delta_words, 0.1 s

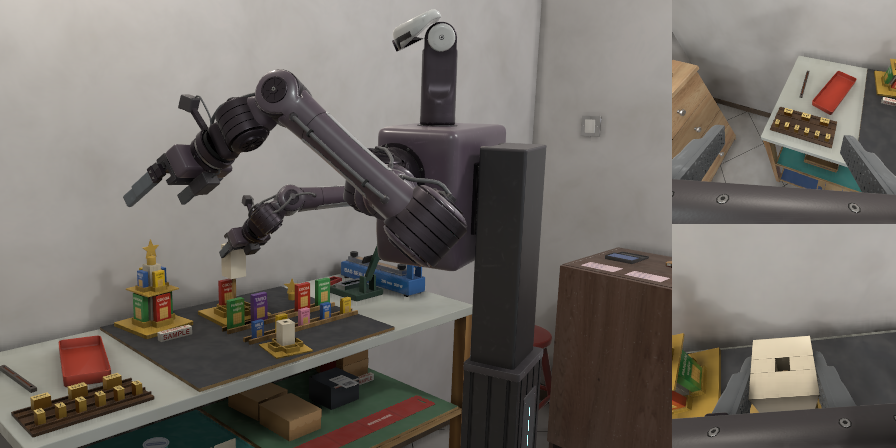R -283 457 1892, -53 58 62, 76 0 65, 49. L -289 185 1142, -71 60 36, 52 11 85, 110. Base. Camera 653, 0 19 98, 100 -1 0

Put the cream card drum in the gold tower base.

R down 37 tipaway 0 close 2 L tipaway 0 B500500500
